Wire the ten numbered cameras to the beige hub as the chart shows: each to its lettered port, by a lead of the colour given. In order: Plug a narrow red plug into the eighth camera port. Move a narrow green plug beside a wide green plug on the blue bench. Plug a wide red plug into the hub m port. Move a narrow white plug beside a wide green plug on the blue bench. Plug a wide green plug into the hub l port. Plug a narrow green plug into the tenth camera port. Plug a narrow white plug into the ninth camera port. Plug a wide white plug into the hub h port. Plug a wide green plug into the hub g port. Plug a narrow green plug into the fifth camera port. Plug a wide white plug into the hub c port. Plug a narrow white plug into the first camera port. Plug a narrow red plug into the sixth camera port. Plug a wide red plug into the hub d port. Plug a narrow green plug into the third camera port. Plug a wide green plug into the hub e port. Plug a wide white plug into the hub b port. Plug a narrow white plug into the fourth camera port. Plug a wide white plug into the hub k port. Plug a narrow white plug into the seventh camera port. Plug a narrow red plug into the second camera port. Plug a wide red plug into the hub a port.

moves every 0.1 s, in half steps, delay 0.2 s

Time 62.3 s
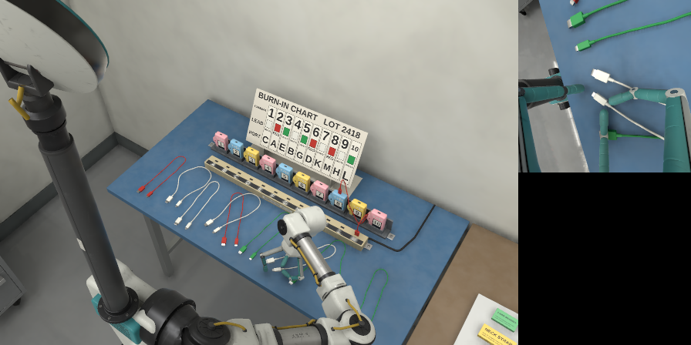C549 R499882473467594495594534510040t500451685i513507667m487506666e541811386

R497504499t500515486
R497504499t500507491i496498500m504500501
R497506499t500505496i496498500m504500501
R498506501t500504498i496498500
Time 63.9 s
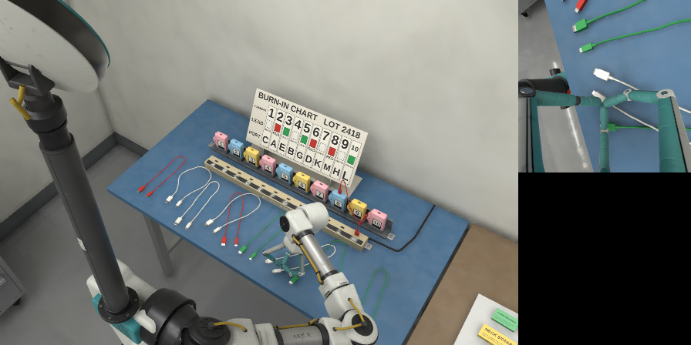C549 R501875473466594496593534510002t500488667i506501668m495502668e543807386

Rt500505499
Rt500505499
Rt500502499i496499498m504498498
Rt500502498i495498497m505497497
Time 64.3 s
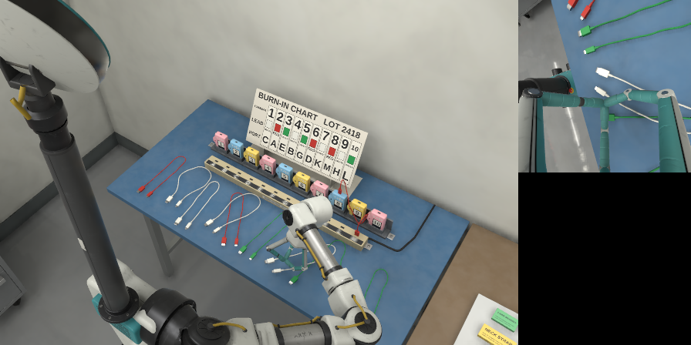C549 R503869473466594496593534510000t500494668i506502668m496503669e544805386

R497500499
R498512496t500500499i498500498m501499498
R498524495t500495500i503503499m496502499
R498522495t500493500i507505500m492504499
Rt500494500m493504500
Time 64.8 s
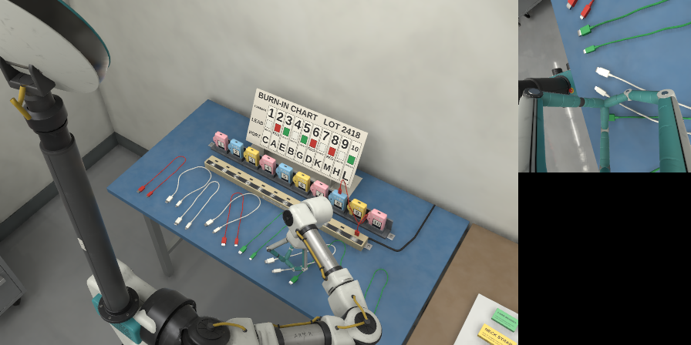C549 R503872473466594496593534510003t500491667i507504667m494504667e544805385

hold
Rt500499500
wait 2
Rt500501502
hold
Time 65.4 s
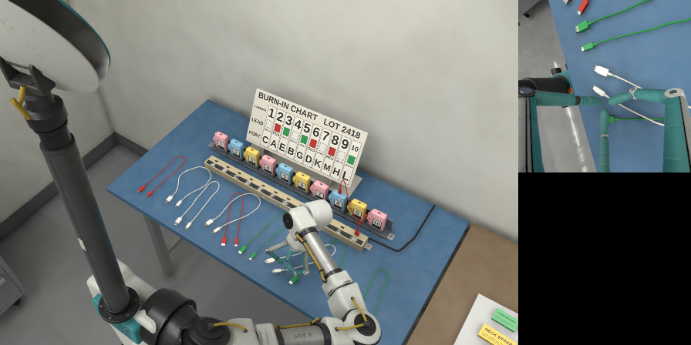C549 R503873473466594496593534510015t500486667i512507668m488507667e544806385

Rt500492504
Rt500492504
Rt500492503
Rt500492503
Rt500492503
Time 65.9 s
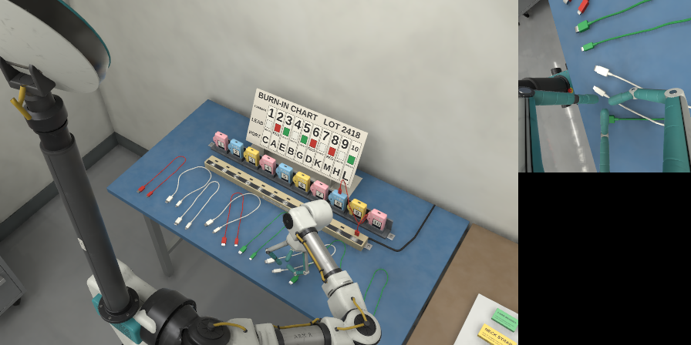C549 R503873473466594496593534510020t500478673i512507668m488507667e544806385

Rt500491503
Rt500491502
Rt500492502
Rt500495502
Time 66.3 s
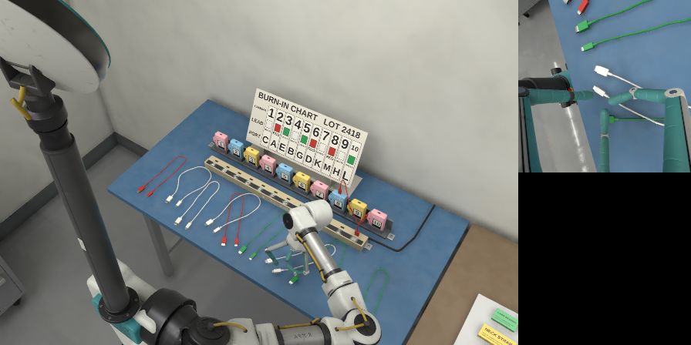C549 R503873473466594496593534510028t500467676i512507668m488507667e544806385

Rt500497502
Rt500497502
R496504500t500497502
R484530498500496500500t500497502
R472556497500494500500t500497502
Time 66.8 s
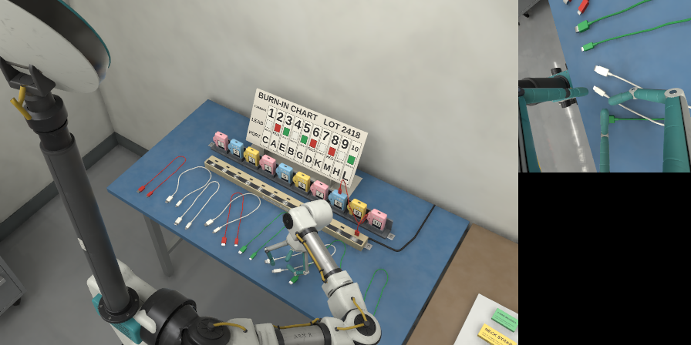C549 R503873473466594496593534510033t500460680i512507668m488507667e544806385

R473558494t500497502
R484538498t500496502
R493518499t500496502
Rt500496502
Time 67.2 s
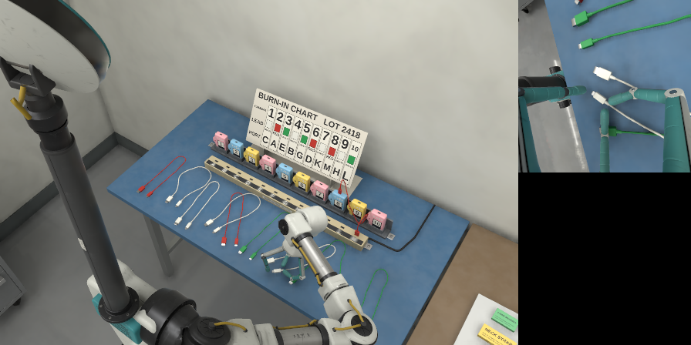C549 R500882472466594495593534513036t500454683i512507668m488506667e542810385

Rt500496502
Rt500496502
Rt500496502m500501501
Rt500516492i497499500m501500501
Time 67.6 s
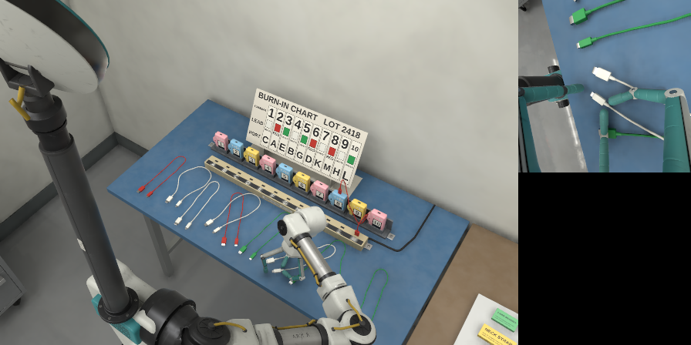C549 R500882472467594495593533513039t500450685i512507668m487506666e542810386

Rt500520486i495498500m503499501
R497506497t500516486i496498500
R497506499t500507490i496497500
R497506499t500505495i496497500m503500501
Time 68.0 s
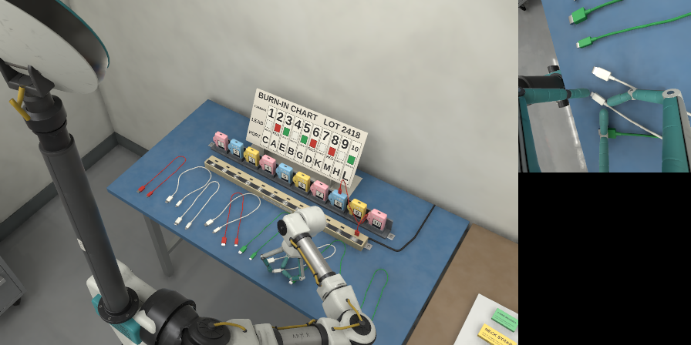C549 R500882472467594494594533513024t500468672i508505668m488505666e542810386

Rt500505498i496497500m503500501
R497508499t500505500i496498500m504500501
R498508501t500505500
R498508501t500505500i499500500m504500501
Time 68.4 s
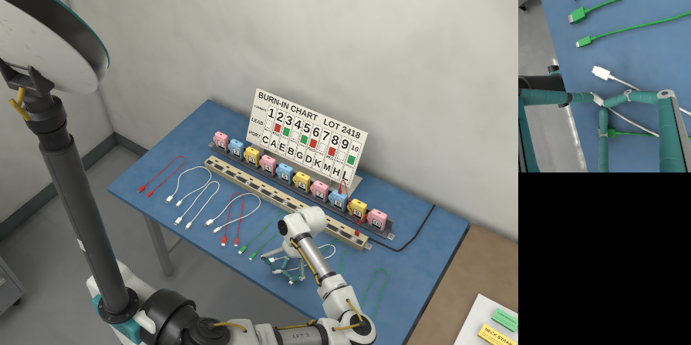C549 R500882472467594494594533512015t500474668i504502668m489504666e542810386

R498502501t500505500i501501500
R497496499t500505500m505501501
R497486499t500505500m500503501
R498474501t500505500
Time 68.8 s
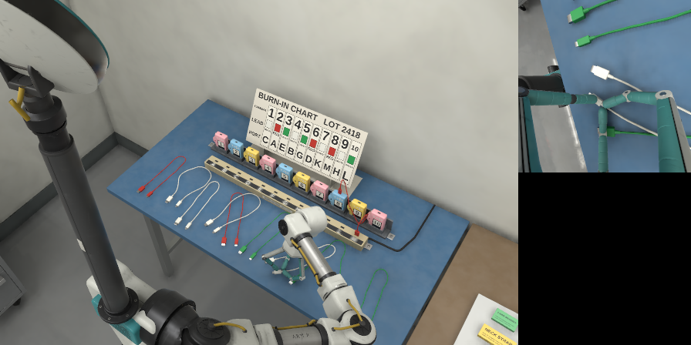C549 R501882472467594495593533512008t500482668i504502668m491503667e542810386

R503458501t500505500m498502500
R507446501t500505500
R512444501t500505500
R513450501t500505500
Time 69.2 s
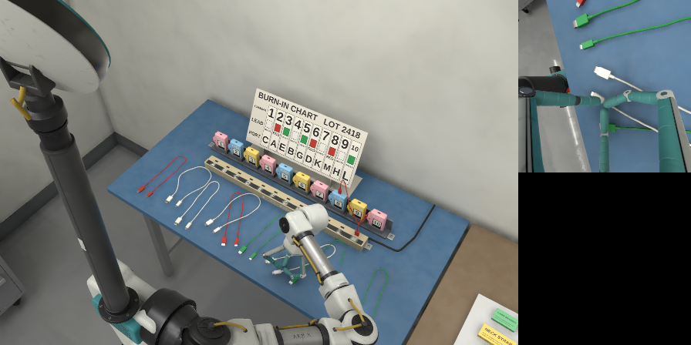C549 R501876472466594495593534513006t500488668i504502668m489506668e543808385

R509466500t500505500
Rt500505500
Rt500505500
Rt500502498i497497498m503498498
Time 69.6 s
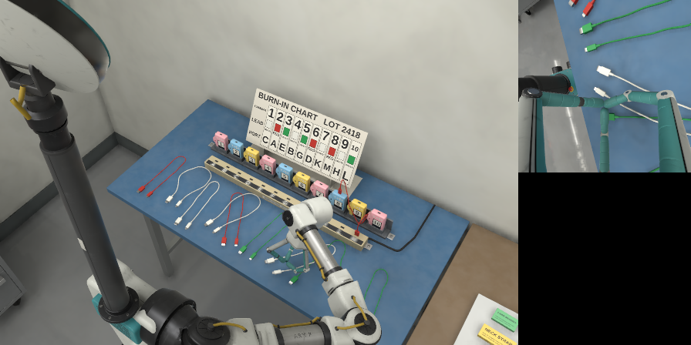C549 R503870473466594496593534513003t500494668i504503668m489506667e544805385

Rt500502498i496496498m504498499
R497498499500498500500m504498499
R505500498500486500500t500500499i500498499m501500500
R515504494500472500500t500495500i505502500m497502501
R520506491500464500500t500492500i509504500m495503501
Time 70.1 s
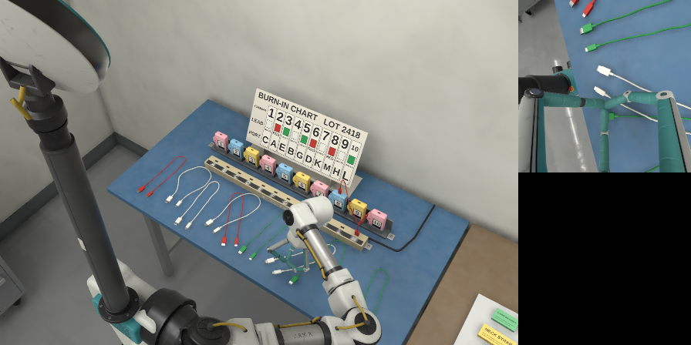C549 R504870473466594495593534513000t500494667i503503668m492504667e544805386

R522506490500460500500i508504500
R522506490500460500500t500496500e499488518
R524506490500460500500
R524504490500462500500
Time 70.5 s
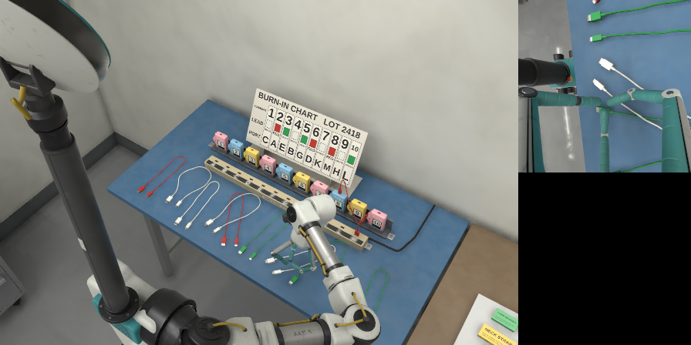C549 R508871470468594487586535536015t500486667i512507668m488507668e544804389

R524504490500462500500
R524506490499462498500
R522506490499466498500
R515504494499478498500
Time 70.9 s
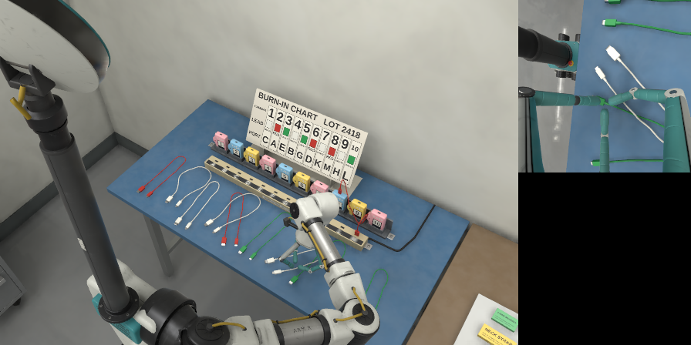C549 R513872468472594480575535556016t500485667i512507668m488507668e543803391

R507500497500490500500
R501498497500496500500
hold
hold
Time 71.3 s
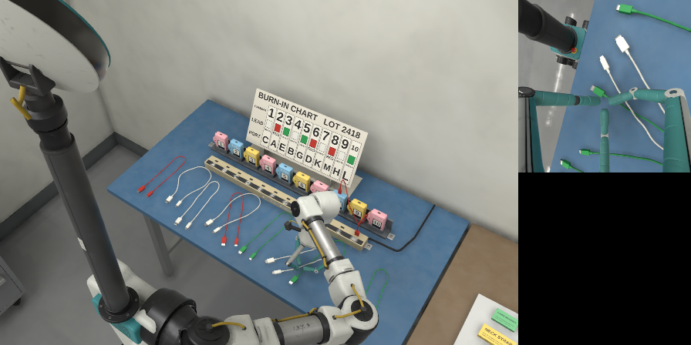C549 R516873467474594477569535563016t500485667i512507668m488507668e543803392

hold
R492504501510500489500
R486510502521498478500
R480514500528496470500
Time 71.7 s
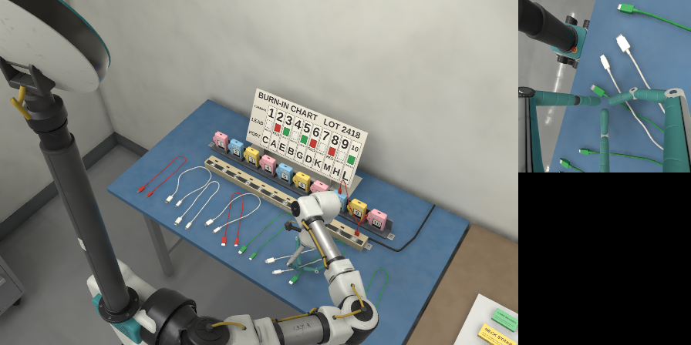C549 R516873467476594478570533564016t500485667i512507668m488507668e543803392

R480514500531494467500
R480516500531494467500
R483516501532496468500
R485518500530496469500
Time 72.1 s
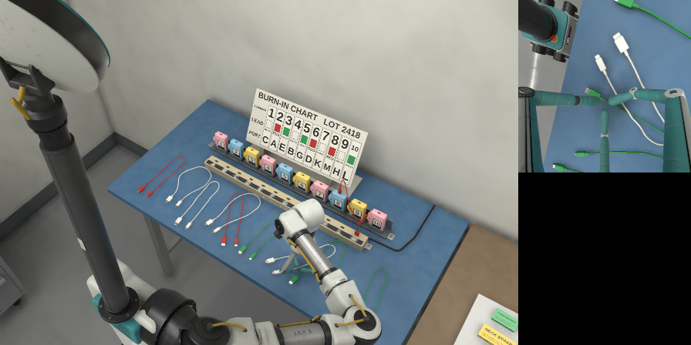C549 R514877469495600495572507569016t500485667i512507668m488507668e544805384

R488520499528496470500
R489522500520496480500
R493520499
R500514496
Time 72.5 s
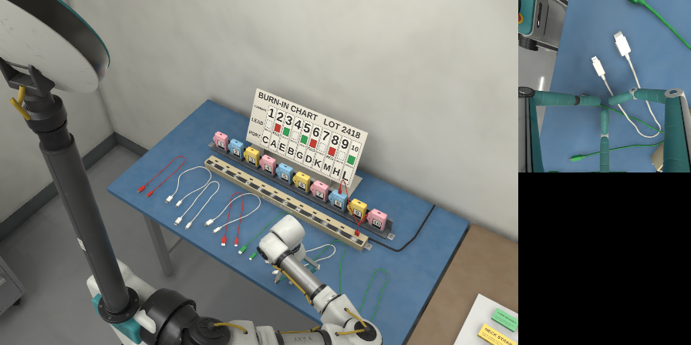C549 R514881470512599512569483570016t500485667i512507668m488507668e544809378

R509506490
R521500478
R529498467e513480455
R536498462
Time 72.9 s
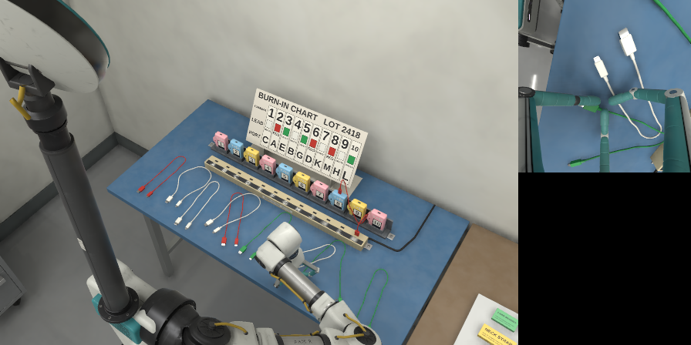C549 R516883467513598513569481570016t500485667i512507668m488507668e544809375

R534496463
R523490477
R507484490
R497484499
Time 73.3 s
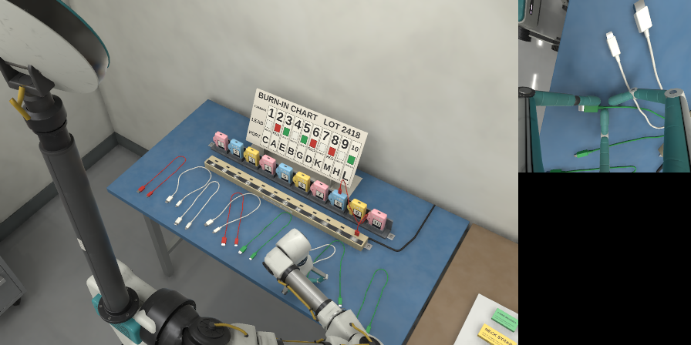C549 R521882462513598514569481570016t500485667i512507668m488507668e546806368

R496490502
hold
hold
hold
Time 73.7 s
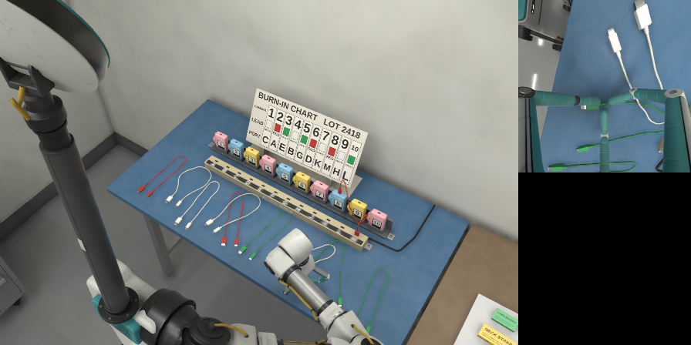C549 R521881462513598514569481570016t500485667i512507668m488507668e546805368

R489494505496512506500
R481490511493522514500
R475486518489528520500
R475486518488530523500
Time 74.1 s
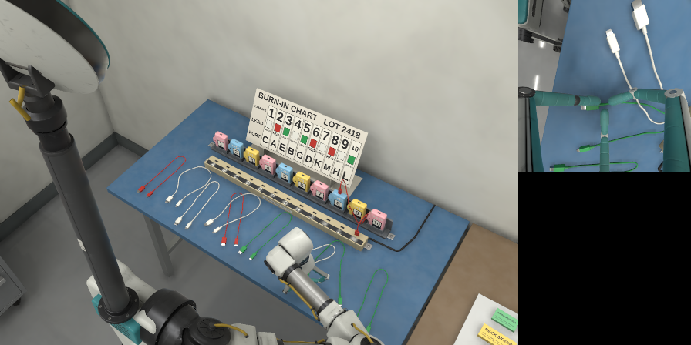C549 R520880463510599511573485566016t500485667i512507668m488507668e546806370

R473486518489530525500
R474486516488530523500
R474486516488530523500
R475486518488530523500
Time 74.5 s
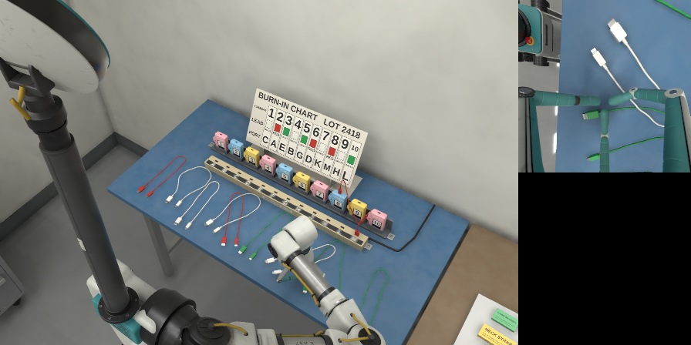C549 R515878465497600503585501552016t500485667i512507668m488507668e545806376

R475486518488530523500
R477486517488530523500
R475486518489530525500e497498519
R475486518488530523500
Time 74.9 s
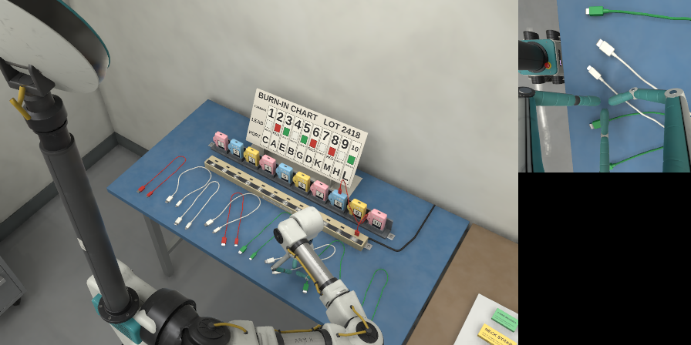C549 R509876468481598497593519532016t500485667i512507668m488507668e544807381

R475484518490528522500
R474486516491524519500
R481490511495516513500
hold
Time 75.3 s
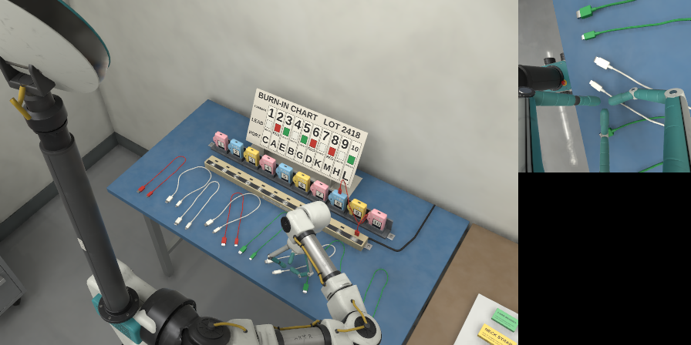C549 R505874471469595495593532516016t500485667i512507668m488507668e544807384

hold
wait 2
Rt500502502
hold
Rt500492504
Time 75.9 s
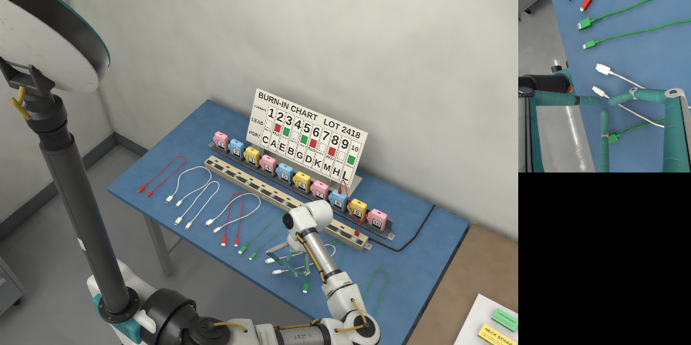C549 R503873472466594495593534513016t500485667i512507668m488507668e543807384

Rt500492504
Rt500492503
Rt500492503
Rt500492503
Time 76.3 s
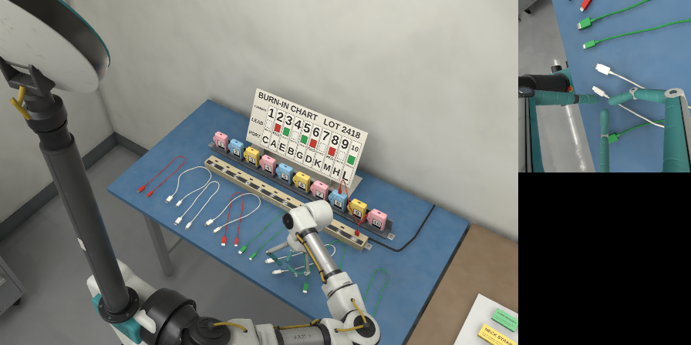C549 R503873472466594495593534513020t500479672i512507668m488507668e543807384

Rt500491503
Rt500491503
Rt500492502
Rt500494502
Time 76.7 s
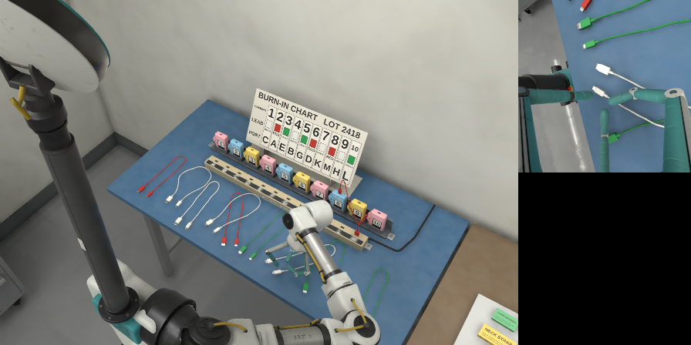C549 R503873472466594495593534513028t500467677i512507668m488507668e543807384

Rt500496502
Rt500497502
R494502501t500497502
R479530498499496498500t500496502
R465556496499492498500t500496502
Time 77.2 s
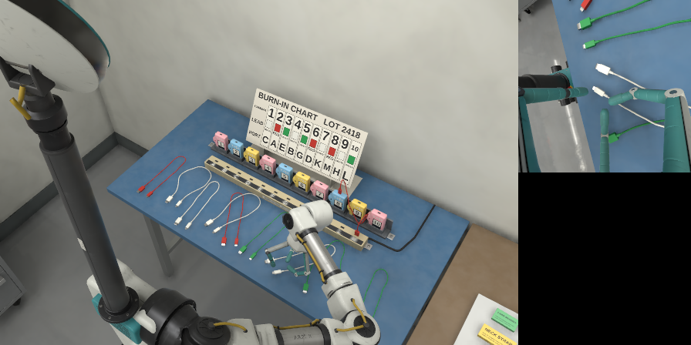C549 R503873472466594495593534513033t500460680i512507668m488507668e543807385

R468558497t500496502
R481538497500496500500t500497502
R495518498t500497502
Rt500497502
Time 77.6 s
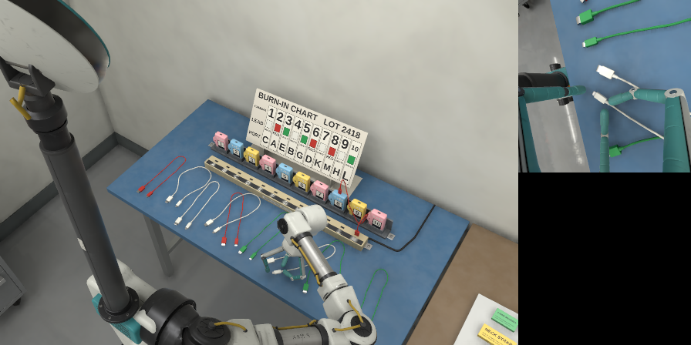C549 R499882471467594494593534516037t500454683i512507668m488507668e541812386

Rt500496502
Rt500496502
Rt500496502
Rt500516493i498500501m502500501
Rt500520486i496499501m504499501
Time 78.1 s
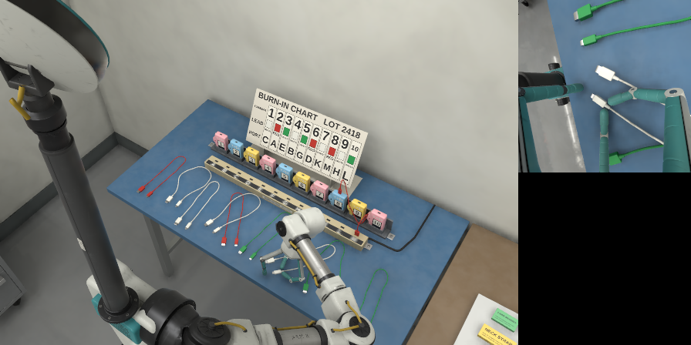C549 R499883471467594494593534517040t500448686i512506667m488506667e541812386

R497500499t500517486
R499500498t500507489i496498501m504498501
R500502500t500505495i496498501m504498501
Rt500504497i496498500m504498500
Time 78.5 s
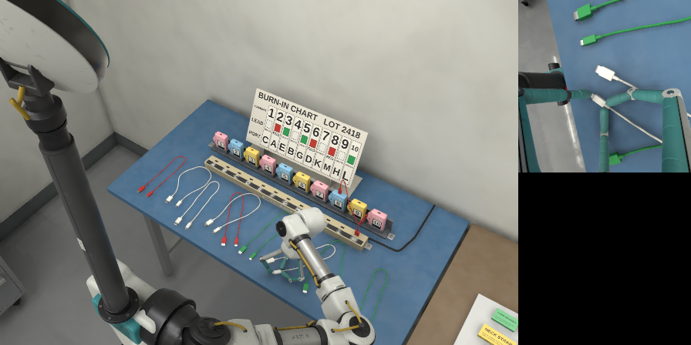C549 R499883471467594494593534517021t500468672i509505667m491505667e541812386

R500502500t500504499i500501500m500501500
Rt500505500
Rt500505500
R502496499t500505500m500502501
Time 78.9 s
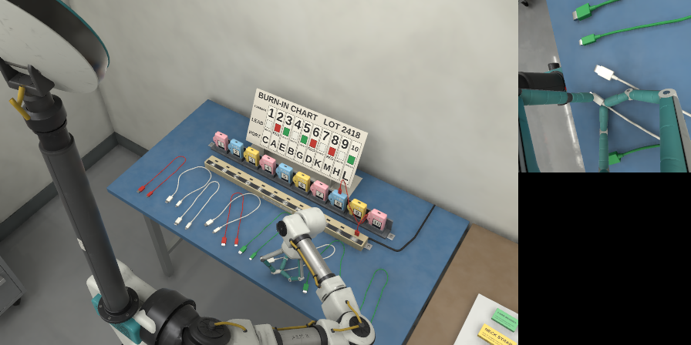C549 R500883471467594494593534517014t500475667i507502667m492503667e541812386

R502490499t500505500
R502478499t500505500
R500468500t500505500
R502456499t500505500
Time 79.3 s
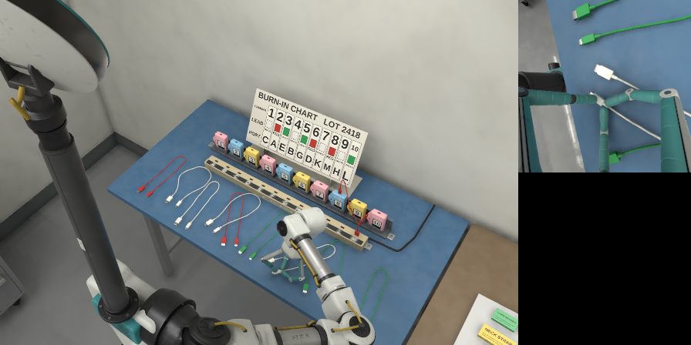C549 R500882471467594494593534517011t500482667i508504667m492504668e541811386

R505448502t500505500
R510446502t500505500
R514450503t500505500
R509466500t500505500
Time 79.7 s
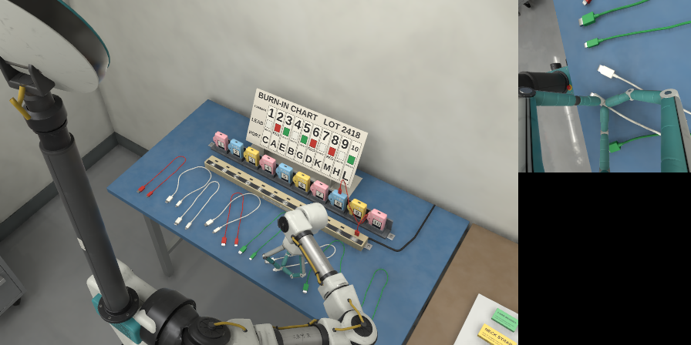C549 R501875472467594494593534517007t500488667i508504667m492504668e543808386

Rt500505500
Rt500505500
Rt500500499i499500500m501499500
Rt500502498i496498498m505497497
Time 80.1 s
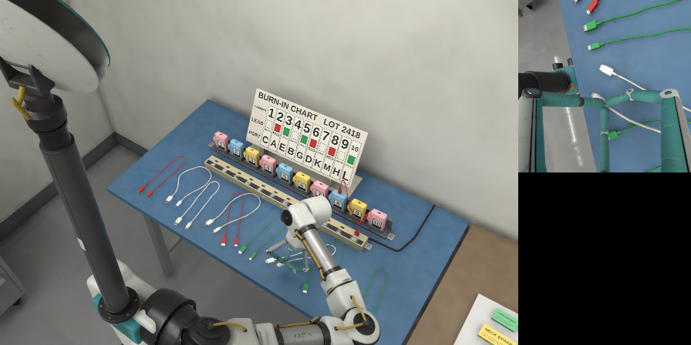C549 R503870472467594494593534517003t500494667i508504667m492504668e543806386

Rt500504496i492496495m508495495
Rt500506496i490495494m510495494
Rt500506496i490495494
hold
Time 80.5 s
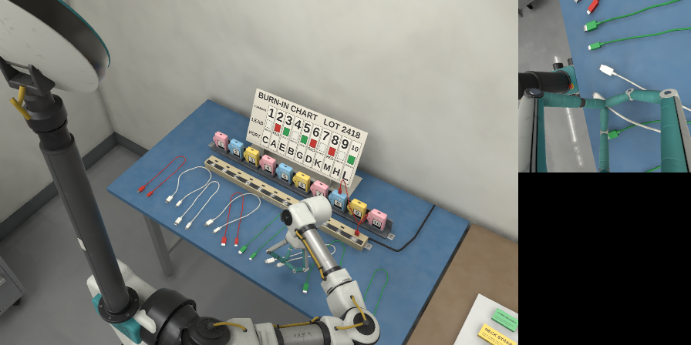C549 R503870472467594494593534517000t500496665i507503667m493503667e543806386

R499498498500498500500t500505498
R510500489500484500500
R523502477500470500500
R532502468500458500500
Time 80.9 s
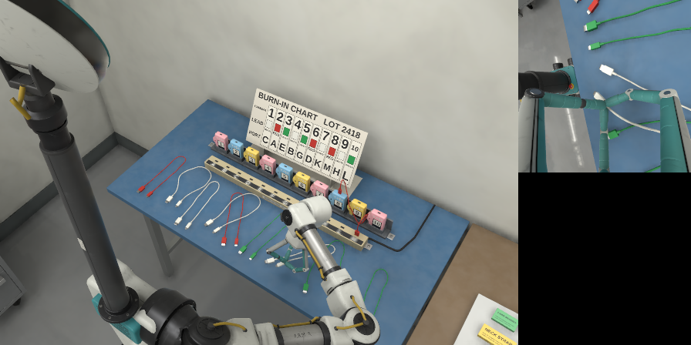C549 R503870471467594493592534519000t500497665i507503667m493503667e543806386

R536502467500456500500
R536504467500456500500e507484495
R536504467500454500500
R535504465499454498500
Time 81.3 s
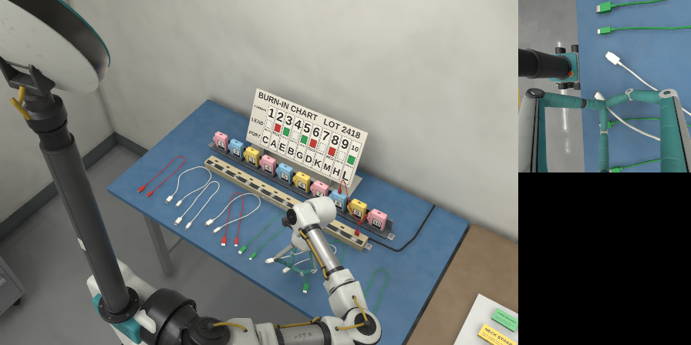C549 R510871465469594485584534542000t500497665i507503667m493503667e544805385

R535506465499454498500
R534508468499456498500
R535508469500456500500
R534508468500456500500
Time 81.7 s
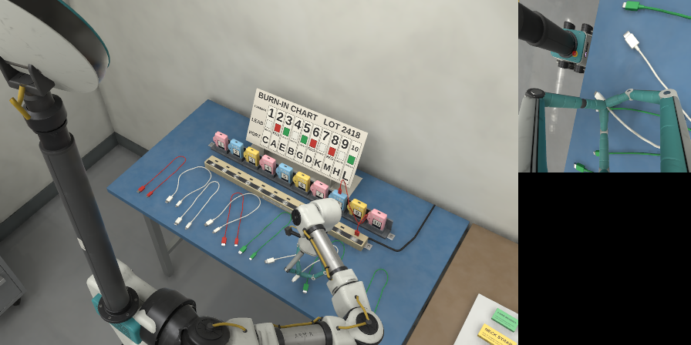C549 R517872458475594477569534564000t500498665i507503667m493503668e545803384

R534510468500454500500e509484490
R532512468499454498500e511474491
R533514470499458498500e510476489
R532522468499470498500
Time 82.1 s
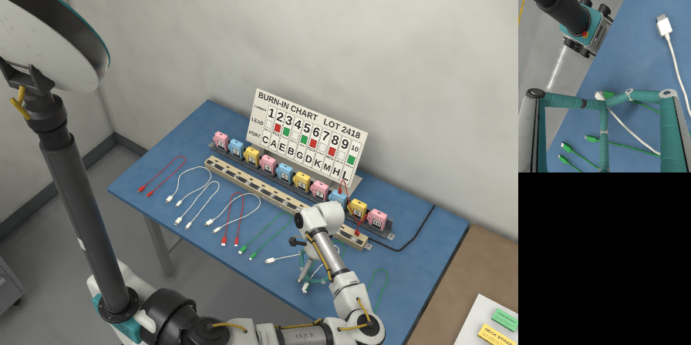C549 R523874453481594472551534579000t500498664i507503667m492503668e546800382

R532530468500482500500
R524532476
R515526485
R504516494
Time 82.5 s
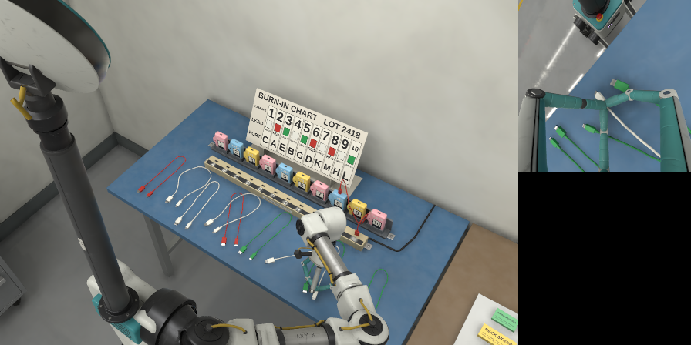C549 R531880447487594469536534587000t500498664i507503667m492503668e547800379

hold
hold
hold
hold
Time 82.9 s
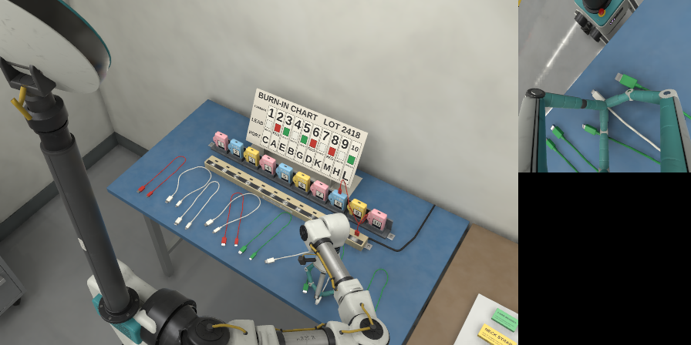C549 R531882446487594468536534587000t500498664i507504667m492503668e547800378

hold
R497496499m511495493
Rt500499500i494497496m507497495
R497494499t500493503i500500499m500501498
Rt500488503i505503500m496504499
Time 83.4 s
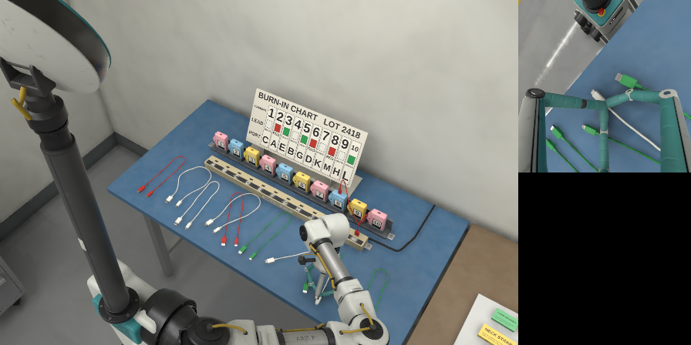C549 R531882446487594468536534587000t500498664i507504667m492503668e547800378

R498494501t500488504i506504501m495505500
R495492504
R483482527500494500500t500499501
R470470550500490500500
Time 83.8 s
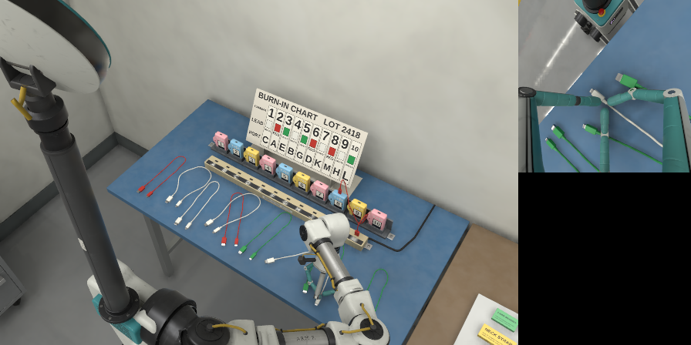C549 R531881447487594468536534587016t500485668i513507668m488507667e547800378

R463464564500486500500
R462466563500488500500e489482564
R466472552500490500500e493468558
R474476540499492498500e494470546
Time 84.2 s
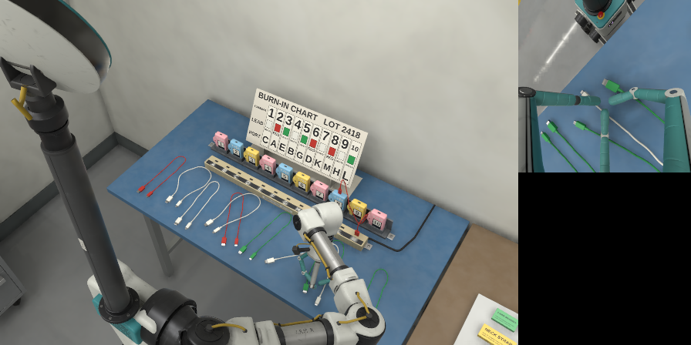C549 R525875457489594468529534589016t500486668i513507668m488508667e545799389

R484484524
hold
hold
hold
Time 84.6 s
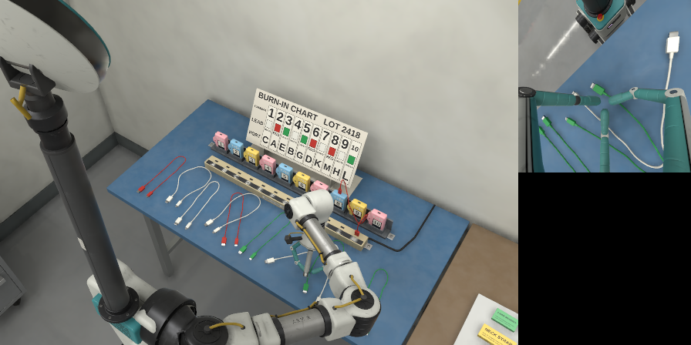C549 R523873462491594467527534590016t500486668i513507668m488508667e544795395

Rt500501502
Rt500502502
Rt500496503
Rt500492503
R496498500t500492503
